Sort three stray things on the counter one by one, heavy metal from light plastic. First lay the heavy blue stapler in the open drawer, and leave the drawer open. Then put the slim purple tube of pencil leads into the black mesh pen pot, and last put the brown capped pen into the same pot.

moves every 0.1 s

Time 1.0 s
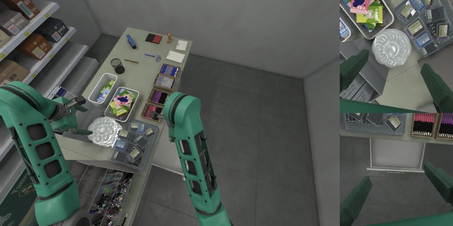C567 R503634286491599508495491599104e537602196 L407632290504599510541508409104e432606201

hold
B502500500
B507500501
B514499502
B522498502
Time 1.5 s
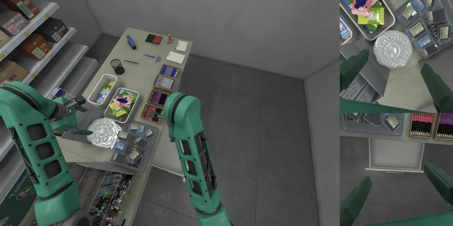C567 R503634286491599508495491600104e536602195 L407632290504599510541508409104e432605200

B529498502
B536498503
B542498505
B549497505
B554497505
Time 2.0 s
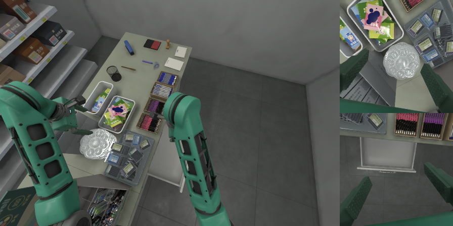C567 R503634286491599508495491600104e536602193 L407632290504599510541508409104e431605199

B559497506
B563497507
B567496507
B569496507
B572496507
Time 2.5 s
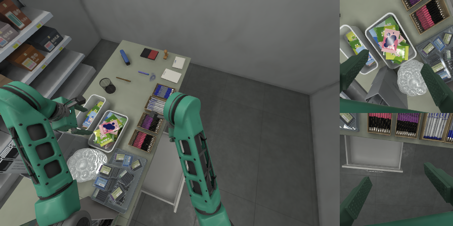C567 R503634286491599508495491599104e535602192 L407632290504599510541508409104e431606198

B572496507
B574495507
B574495508
B573496507
B572497507
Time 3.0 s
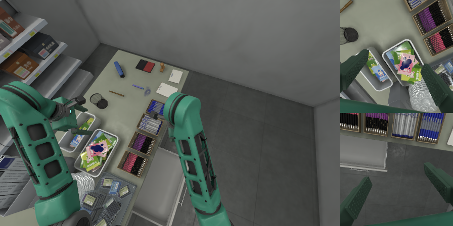C567 R503634286491599508495491600104e535602192 L407632290504599510541508409104e431606198

B569496507
B567496507
B563496507
B558497506
B554497505
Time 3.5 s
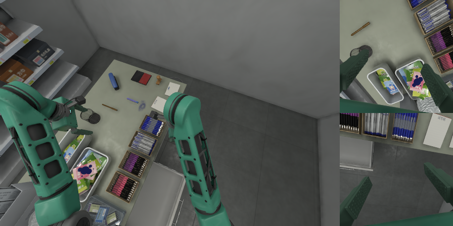C567 R503634286491599508495491600104e536602193 L407632290504599510541508409104e431606199

B549497505
B542498504
B536498504
B530498503
B522498502
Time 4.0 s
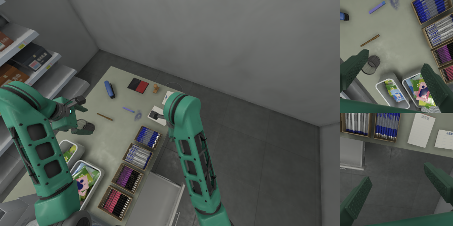C567 R503634286491599508495491599104e536602194 L407632291504599510541508409104e432606200

B515499501
B508500501
hold
hold
hold
